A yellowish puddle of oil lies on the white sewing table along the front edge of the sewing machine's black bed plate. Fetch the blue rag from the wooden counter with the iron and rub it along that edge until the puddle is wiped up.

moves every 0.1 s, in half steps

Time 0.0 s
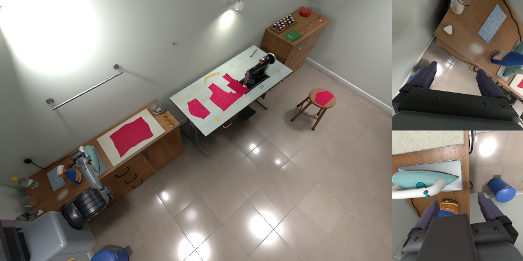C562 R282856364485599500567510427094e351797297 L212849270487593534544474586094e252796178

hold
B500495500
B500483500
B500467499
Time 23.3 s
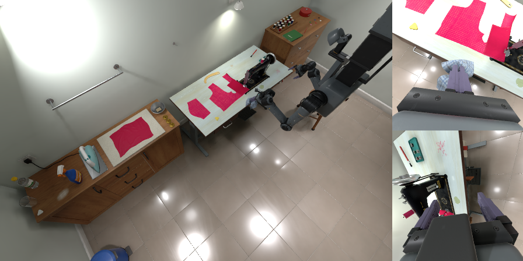C562 R737860607467585542556553436094e791862517 L626866531451581533555500583003e694862459

B490438499
B491440500
B492442500
B492445499
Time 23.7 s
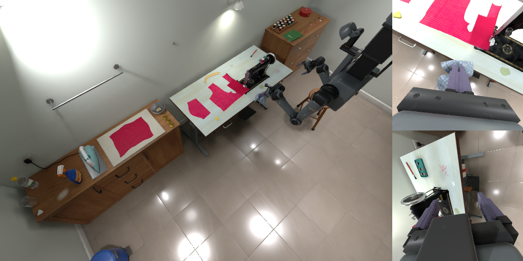C562 R761860620467585542556553436094e815862531 L649866545451581533556500583003e717862473

B492449499
B493453500
B494456500
B494460500
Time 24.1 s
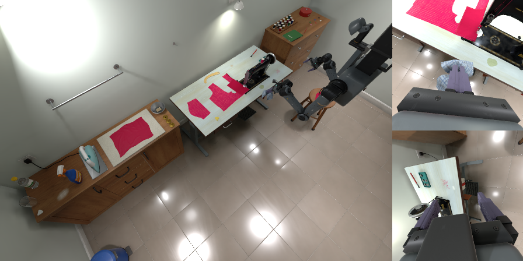C562 R780860631467585542556553436094e833862541 L668866556451581533556500583003e736862484

B495464500
B495467499
B496472499
B496476500
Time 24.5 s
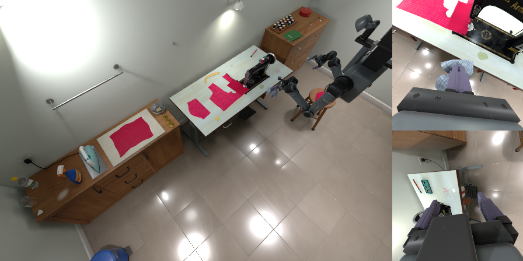C562 R793859639467585542556553436094e846862549 L681866564451581533556500583003e748862491

B497481500
B498485500
B499489500
hold
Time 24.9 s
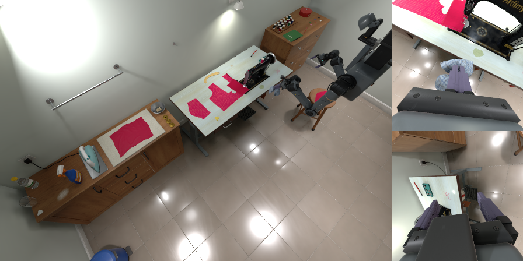C562 R799860642467585542556553436094e852862552 L687866567451581533556500583003e755862495

hold
hold
hold
hold
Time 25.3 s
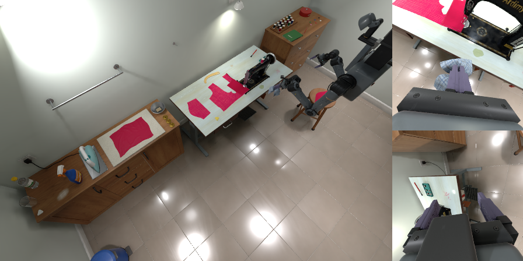C562 R798860642467585542556553436094e853862552 L687866567451581533556500583003e755862495

hold
hold
hold
hold
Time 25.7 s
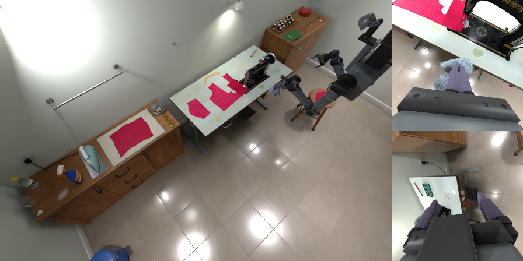C562 R799860642467585542556553436094e853862552 L687866567451581533556500583003e755862495

hold
hold
hold
hold
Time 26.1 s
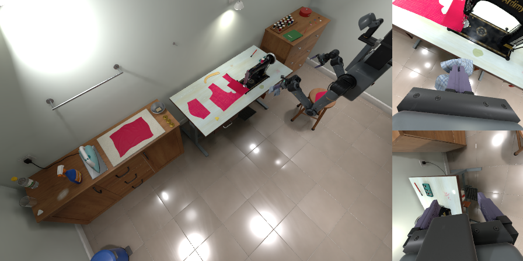C562 R799860642467585542556553436094e853862552 L687866567451581533556500583003e755862495

hold
hold
hold
hold
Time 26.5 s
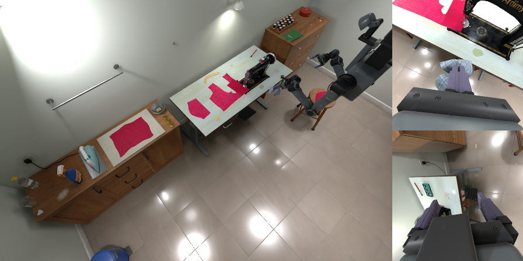C562 R799860642467585542556553436094e853862552 L687866567451581533556500583003e755862495

hold
hold
hold
hold
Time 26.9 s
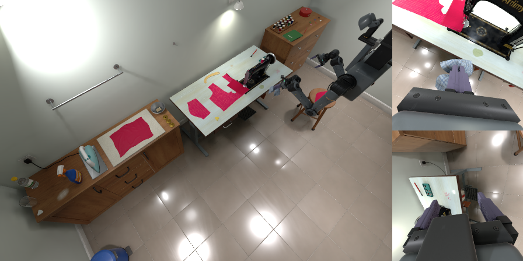C562 R799860642467585542556553436094e853862552 L687866567451581533556500583003e755862495

hold
hold
L488516526500504500500e447496475
L476532555500510500500e391486459
L465540572499512498500e354468459
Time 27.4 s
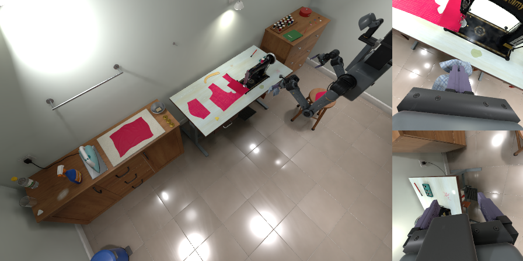C562 R799860642467585542556553436094e853862552 L685870573452581534559500581003e743861490

L464548581500514497500e344444468
L464554581500516497500e357434483
L463554579499516498500e393440505
L463554579499516498500
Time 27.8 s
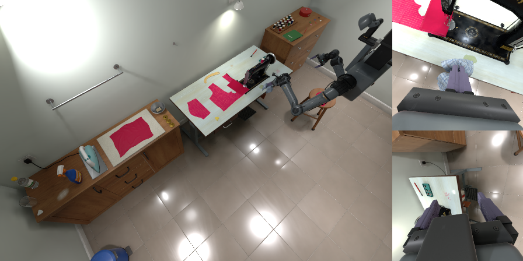C562 R799860642467585542556553436094e853862552 L677881591457582538567501574003e714849488

L464556578502514499500
L468560567502512499500
L475568553500510500500
L485576534
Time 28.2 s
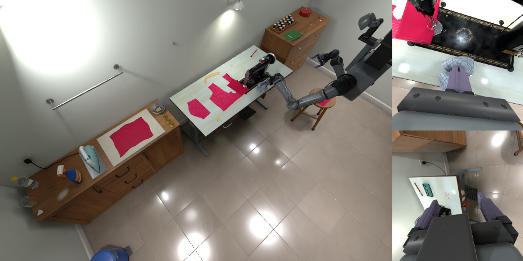C562 R799860642467585542556553436094e853862552 L669894605462583540573500568003e706842497

L492578518
L495566507
L497548505e509508508
L500536503e511508507
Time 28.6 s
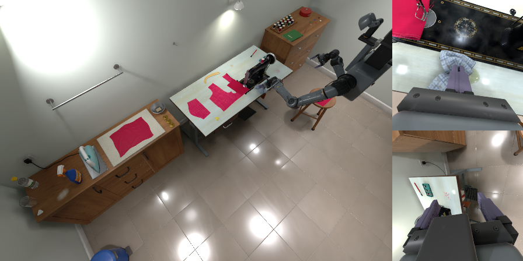C562 R799860642467585542556553436094e853862552 L668909608462583541573500568003e706842500

L503530500
L502520499
hold
hold
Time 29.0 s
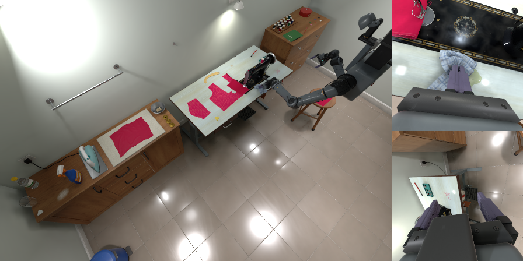C562 R798860642467585542556553436094e853862552 L667910608461582542573500568003e707842501

L536514490499504498500
L569510491499508498500
L580508510499510498500
L571508537499510498500
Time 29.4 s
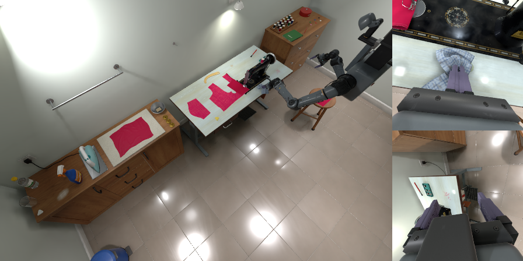C562 R798860642467585542556553436094e853862552 L678910609463582544576500565003e708844498

L547508557499510498500
L519508562499508498500
L480508541499502498500
L445508510499496498500
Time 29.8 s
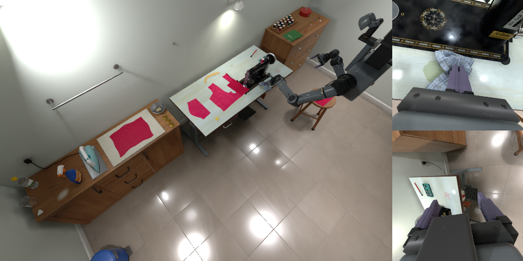C562 R799859643467585542556553436094e853862552 L681910620465582545579500561003e710842509

L428508475499490498500e490494498
L430508446497488500500e487500472
L453508430498490501500e485504449
L477508427498492501500
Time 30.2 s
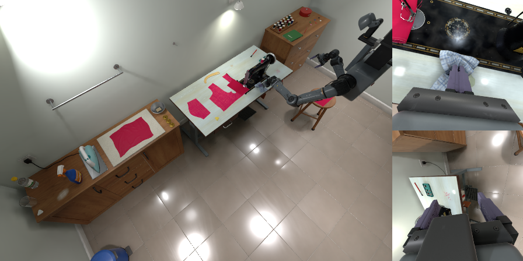C562 R798859642467585542556553436094e853862552 L668910612462582543574500567003e707842504

L515508447
L546508474499502498500
L559508505499506498500
L559508529499510498500
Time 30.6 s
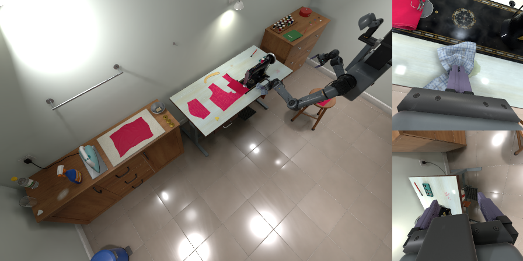C562 R798860642467585542556553436094e853862552 L674910606462582543575500567003e708843497

L558508540499510498500
L552508542499510498500
L535508549499508498500
L510508552499506498500
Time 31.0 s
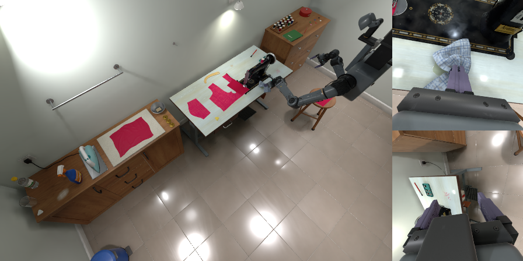C562 R799860642467585542556553436094e853862552 L684910615465582545579500562003e710844504

L475508535499500498500
L443508510500494500500
L428508475500492500500e490494495
L430508446498490501500e487500469
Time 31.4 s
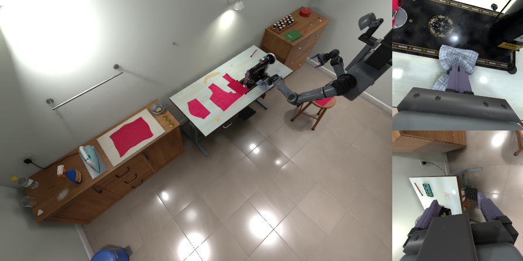C562 R799859643467585542556553436094e853862552 L676910620465582544578499563003e709841509

L451508431497490500500
L477508427497492500500
L516508444
L546508471499502498500
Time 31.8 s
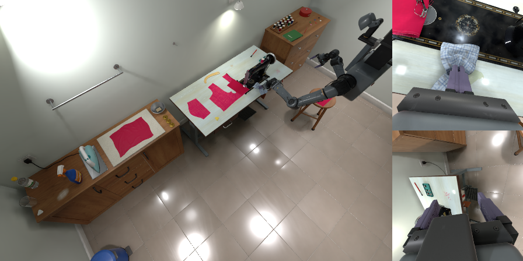C562 R798860642467585542556553436094e853862552 L669910606462582542573500568003e707842498

L558508506499506498500
L557508530499508498500
L558508540499510498500
L554508541500510500500
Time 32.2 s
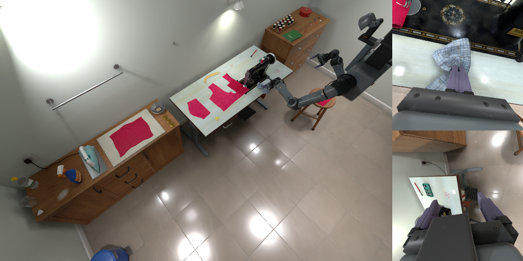C562 R798859642467585542556553436094e853862552 L680910610464582544577500564003e709844500

L536508548500508500500
L512508553499506498500
L473508536499500498500e508492546
L443508510499496498500e498492525
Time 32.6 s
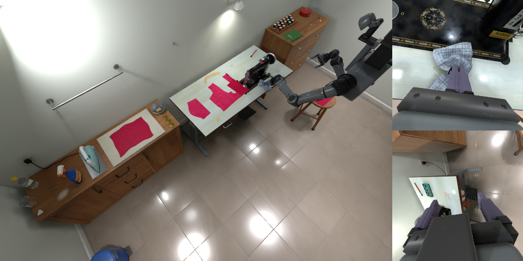C562 R799859643467585542556553436094e853862552 L682910620465582545579500561003e711842509

L428508475500492500500
L429508448498488501500
L447508435497488500500
L472508437497492500500
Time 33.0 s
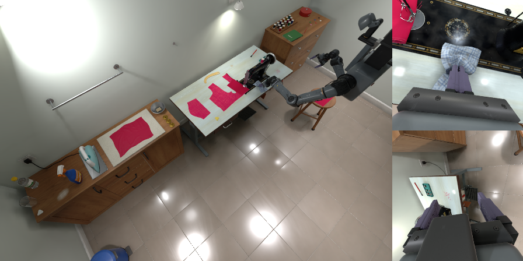C562 R798859642467585542556553436094e853862552 L668910612462582542574499567003e707841505

L516508463498500501500
L554508496499506498500
L577508531499510498500
L587508555499512498500e527510538
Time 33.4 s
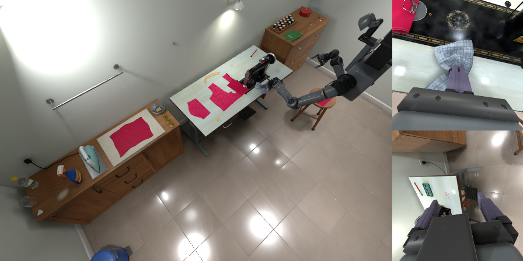C562 R798860642467585542556553436094e853862553 L675910611463582543576500565003e708843501

L590508565499514498500e532510549
L583508566499516498500e528504555
L560508567500514500500
L536508567500510500500
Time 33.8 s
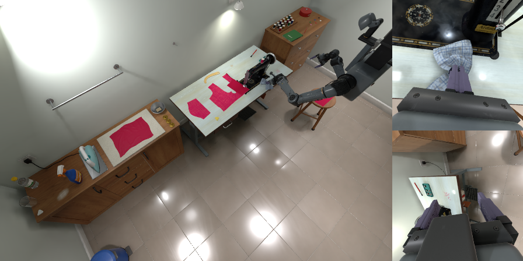C562 R799860642467585542556553436094e853862552 L691910625468582547582500557003e713843513

L519508544499506498500
hold
hold
hold
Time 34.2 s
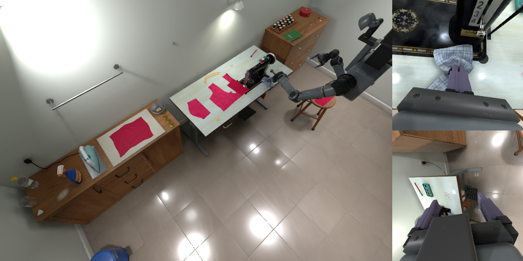C562 R799860642467585542556553436094e853862552 L693910631469582548584500555003e715842518

hold
L502508496497500500540
L502508496497500500540
L502508496500500500540
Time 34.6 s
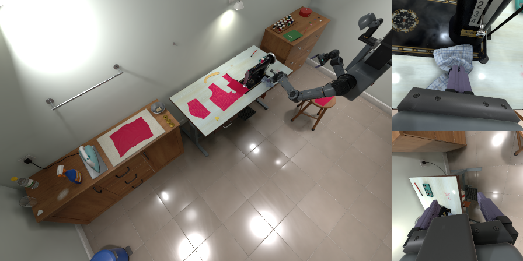C562 R799859642467585542556553436094e853862552 L693910631469582547584500555003e715842519

L502508496500500500540
L500508494497500500539
hold
hold
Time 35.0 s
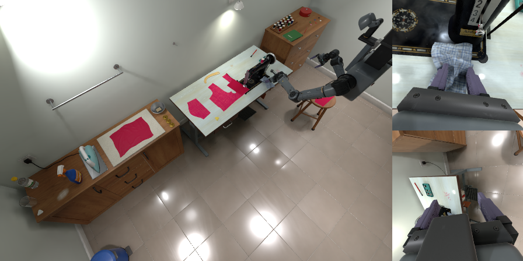C562 R799859642467585542556553436094e853862552 L693910631469582547584500555051e715842519

hold
L500504494
L502482490
L508454485
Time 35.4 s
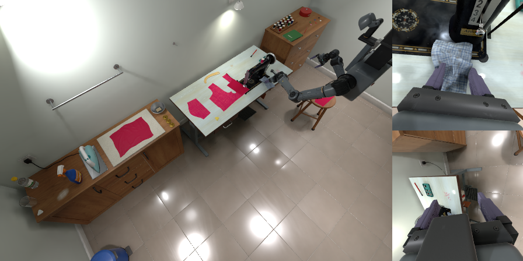C562 R799860642467585542556553436094e853862552 L694909630469583547584500555056e715842518

L515432477
L521424469
L527424461e507520459
L529424457
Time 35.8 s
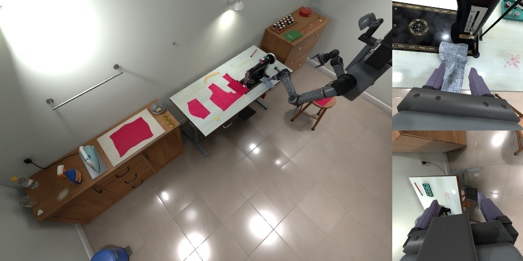C562 R799859642467585542556553436094e852862552 L698893624469583547584500555056e714845509

L524436461
L518452472500500500500
L508474485
hold
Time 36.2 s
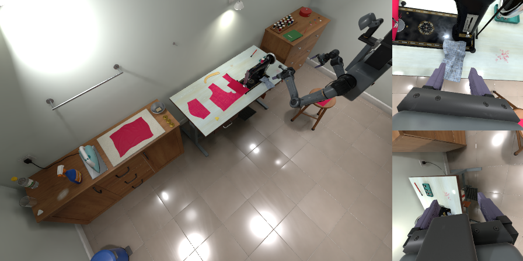C562 R799860642467585542556553436094e853862552 L702883617469583547584500555056e717848505

hold
hold
hold
hold
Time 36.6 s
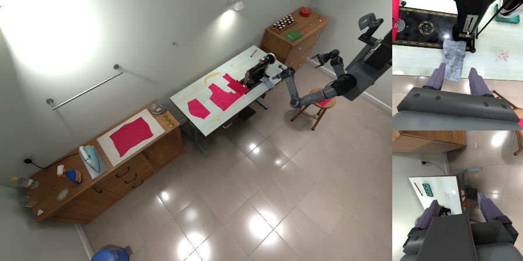C562 R799860642467585542556553436094e853862552 L702883617469583547584500555056e718848506

hold
hold
hold
hold
